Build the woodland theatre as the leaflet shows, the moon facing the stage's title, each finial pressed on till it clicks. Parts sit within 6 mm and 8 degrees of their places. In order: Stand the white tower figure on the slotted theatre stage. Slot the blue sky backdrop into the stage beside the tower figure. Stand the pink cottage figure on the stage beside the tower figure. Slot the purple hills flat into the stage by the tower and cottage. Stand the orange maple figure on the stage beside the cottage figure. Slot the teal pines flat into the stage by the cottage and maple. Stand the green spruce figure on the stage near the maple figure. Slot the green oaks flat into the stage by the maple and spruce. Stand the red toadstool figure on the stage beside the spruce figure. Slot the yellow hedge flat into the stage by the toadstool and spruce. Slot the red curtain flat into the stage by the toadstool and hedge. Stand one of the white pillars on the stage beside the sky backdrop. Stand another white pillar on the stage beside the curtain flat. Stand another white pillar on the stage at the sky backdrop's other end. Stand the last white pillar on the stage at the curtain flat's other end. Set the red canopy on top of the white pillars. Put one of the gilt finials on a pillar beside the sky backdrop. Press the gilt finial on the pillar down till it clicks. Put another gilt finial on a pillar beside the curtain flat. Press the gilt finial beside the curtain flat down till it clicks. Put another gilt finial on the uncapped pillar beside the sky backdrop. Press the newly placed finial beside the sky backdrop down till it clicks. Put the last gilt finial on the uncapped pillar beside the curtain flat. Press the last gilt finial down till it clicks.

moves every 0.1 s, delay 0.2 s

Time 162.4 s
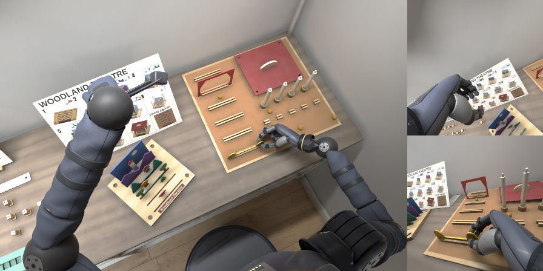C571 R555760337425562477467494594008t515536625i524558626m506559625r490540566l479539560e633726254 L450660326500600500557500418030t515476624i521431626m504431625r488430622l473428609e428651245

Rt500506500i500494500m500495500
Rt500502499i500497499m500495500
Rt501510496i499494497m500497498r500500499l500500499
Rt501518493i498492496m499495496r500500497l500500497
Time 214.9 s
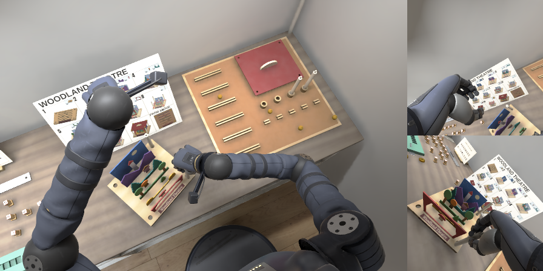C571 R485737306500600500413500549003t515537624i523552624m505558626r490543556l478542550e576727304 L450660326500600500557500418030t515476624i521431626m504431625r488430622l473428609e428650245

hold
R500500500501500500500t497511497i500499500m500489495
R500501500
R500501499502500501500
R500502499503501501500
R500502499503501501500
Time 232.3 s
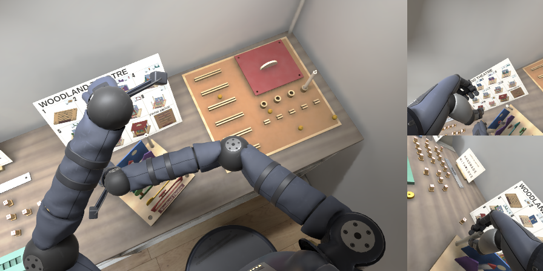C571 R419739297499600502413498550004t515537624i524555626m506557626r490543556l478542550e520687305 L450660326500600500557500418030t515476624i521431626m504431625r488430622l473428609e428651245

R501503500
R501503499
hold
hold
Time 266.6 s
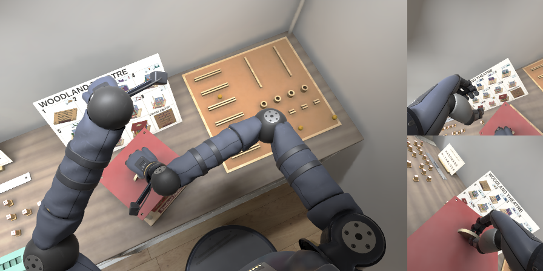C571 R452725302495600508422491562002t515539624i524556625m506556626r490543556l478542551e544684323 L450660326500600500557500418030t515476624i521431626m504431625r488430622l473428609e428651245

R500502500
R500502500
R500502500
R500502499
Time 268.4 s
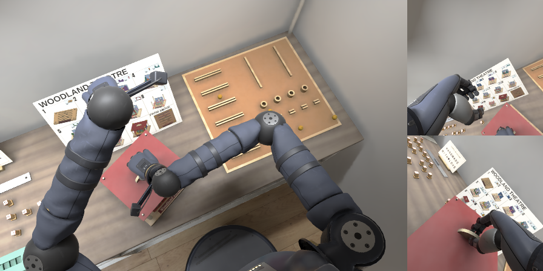C571 R452729302496600508422492562004t515538625i523556625m506556626r490543556l478542551e544686323 L450660326500600500557500418030t515476624i521431626m504431625r488430622l473428609e428651245

Rt500497500i500503500m500503500
Rt500496500i500504500m500504500
Rt500494499i500506500m500506499r500498504l500499504
Ri500503500r500499504l500499503
Rt500497500r500498507l501498506
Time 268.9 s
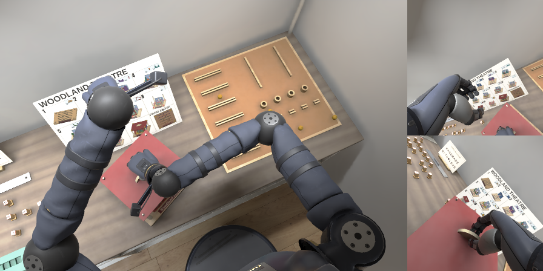C571 R452729302496600508422492562010t515535625i523559625m506559626r490543556l478542551e544686323 L450660326500600500557500418030t515476624i521431626m504431625r488430622l473428609e428651245

Rm500501500r500500504l500499503
Rr500500504l500500503
Ri500501500r500500502l500500502
Rr500500502
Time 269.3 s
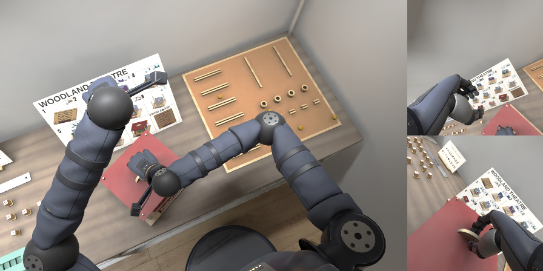C571 R452729302496600508422492562018t515530624i523563625m506564625r490541562l478540556e544686323 L450660326500600500557500418030t515476624i521431626m504431625r488430622l473428609e428651245

hold
Rr500499501l501500501
R500499500r500499501
R500494500
R500487500i500501500r500500501
R500477499l500499501
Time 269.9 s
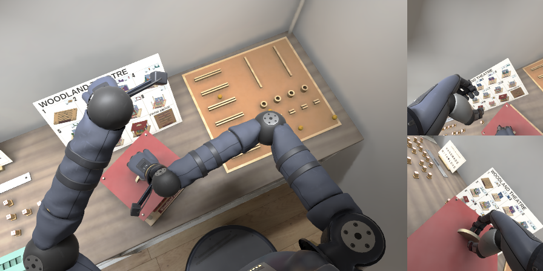C571 R452728302496600508422492562019t515530625i524564625m506564625r490540565l479540559e544686323 L450660326500600500557500418030t515476624i521431626m504431625r488430622l473428609e428651245

R502471500500499500500e499482504
R511476510500496500500
R521486521500493499500
R530499530500491499500
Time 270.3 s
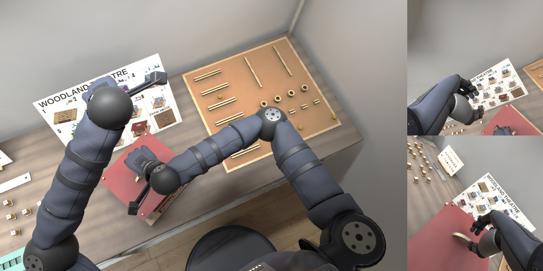C571 R453719302496600508421492561019t515530625i524564625m506564625r490540566l479539560e544681324 L450660326500600500557500418030t515476624i521431626m504431625r488430622l473428609e428651245

R535509534499489499500
R536513535499489499500e555502510
R535513534499489499500e553500506
R536513533499488499500e552499502
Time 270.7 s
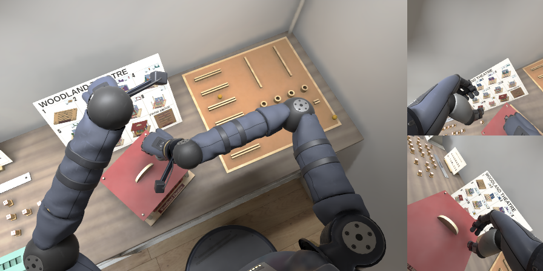C571 R468720318496600507412493547019t515530625i524564625m506564625r490540566l479539560e567680331 L450660326500600500557500418030t515476624i521431626m504431625r488430622l473428609e428651245

R536513533499488499500e549498499
R537513533500489499500e546496497
R539513532500489499500
R539512530499489499500
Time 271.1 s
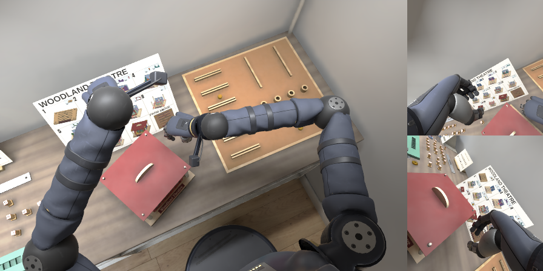C571 R482725330496600505406495533019t515530625i524564625m506564625r490540566l479539560e584680331 L450660326500600500557500418030t515476624i521431626m504431625r488430622l473428609e428650245

R540512528499489499500
R541512527500489499500
R542512525500489499500
R544513523499489499500
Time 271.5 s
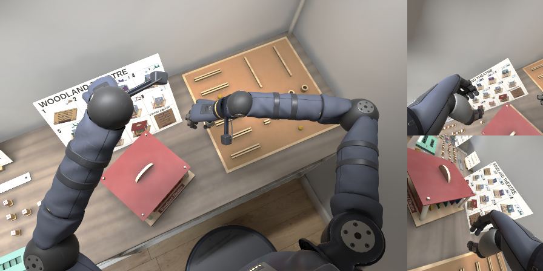C571 R502731345497600504401496515019t515530625i524564625m506564625r490540566l479539560e605678327 L450660326500600500557500418030t515476624i521431626m504431625r488430622l473428609e428651245

R544512522499489499500
R545512521500489499500
R546512519500489499500
R546511518499489499500e516497491
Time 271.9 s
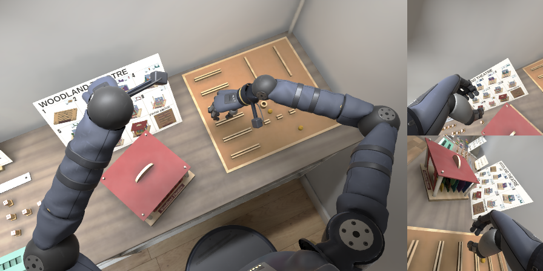C571 R521737355498600502400498499019t515530625i524564625m506564625r490540566l479539560e616678322 L450660326500600500557500418030t515476624i521431626m504431625r488430622l473428609e428651245

R546511517499489499500
R546511517500489499500
R546512516500490499500
R547511517500490499500
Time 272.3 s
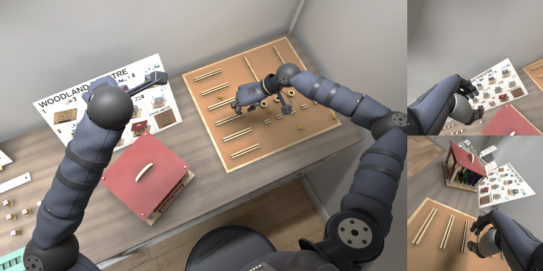C571 R539741362498600501401498485019t515530625i524564625m506564625r490540566l479539560e622678319 L450660326500600500557500418030t515476624i521431626m504431625r488430622l473428609e428651245

R545512517500490499500
R539516515500491499500
R531520511499493499500
R517518506500496499500
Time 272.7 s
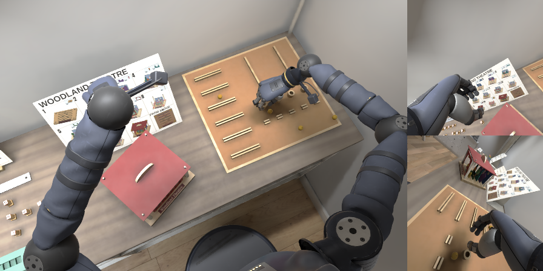C571 R561748370499600501405499469019t515530625i524564625m506564625r490540566l479539560e624680317 L450660326500600500557500418030t515476624i521431626m504431625r488430622l473428609e428651245

R506515502500498499500e495503502
R501508500e497500501
Re498499502
hold
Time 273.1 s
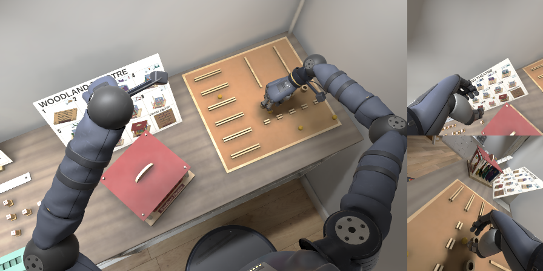C571 R566754372500600500406499465019t515530625i524564625m506564625r490540566l479539560e622682318 L450660326500600500557500418030t515476624i521431626m504431625r488430622l473428609e428650245

hold
hold
R500505500
R500512501
R499518501
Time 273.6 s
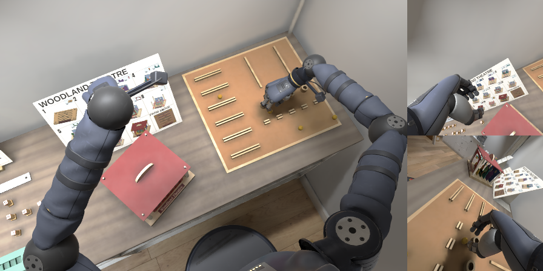C571 R566754372500600500406500465019t515530625i524564625m506564625r490540566l479539560e621682318 L450660326500600500557500418030t515476624i521431626m504431625r488430622l473428609e428651245

R499522501
R500520500
R500514500
R500507499
